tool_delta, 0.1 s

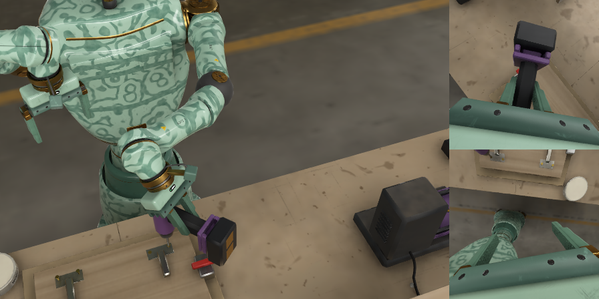R -375 790 824, 0 100 0, -78 0 -63, 110. L -95 931 653, 43 87 -24, -51 1 -86, 31. Camera 1966, -1 73 68, 100 2 0

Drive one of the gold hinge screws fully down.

R500500500 L500499500500501500469
